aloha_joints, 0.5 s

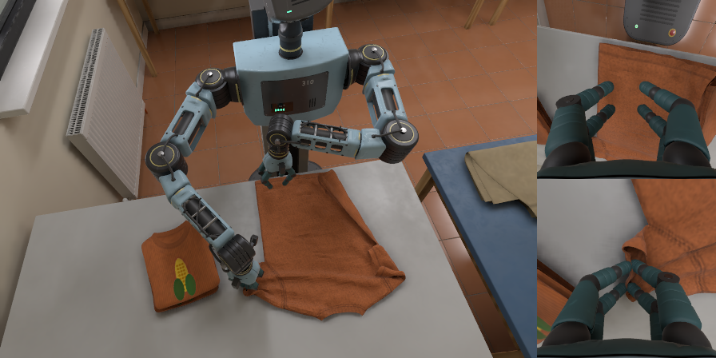R joints 85 37 -92 73 87 -84 -25, 567 -225 825, 0 0 -100, 49 87 0, 0, tips 18 0 129, 19 11 134, -19 8 133, -19 -6 132. L joints 83 4 -85 113 81 -92 27, 288 -94 888, 5 -10 -99, -15 98 -11, 32, tips 19 24 131, 19 -24 131, -19 -24 131, -19 24 131. Torso joints 616. Base. Camera 829 -141 1753, -53 2 -84, 14 99 -6
[1.452, 0.063, -1.484, 1.971, 1.407, -1.607, 0.473, 0.29, 0.019, 0.024, 0.131, 0.019, -0.024, 0.131, -0.019, -0.024, 0.131, -0.019, 0.024, 0.131, 1.481, 0.646, -1.609, 1.273, 1.526, -1.464, -0.433, 0.00, 0.018, 0.000, 0.129, 0.019, 0.011, 0.134, -0.019, 0.008, 0.133, -0.019, -0.006, 0.132, 0.616, 0.000, 0.000, 0.000]

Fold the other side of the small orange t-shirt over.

[1.447, -0.218, -1.572, 1.697, 1.432, -1.600, 0.369, 0.29, 0.019, 0.024, 0.131, 0.019, -0.023, 0.131, -0.019, -0.024, 0.131, -0.019, 0.024, 0.131, 1.483, 0.646, -1.608, 1.274, 1.527, -1.466, -0.432, 0.00, 0.018, 0.024, 0.112, 0.019, -0.034, 0.099, -0.019, -0.035, 0.098, -0.019, 0.035, 0.098, 0.614, 0.000, 0.000, 0.000]
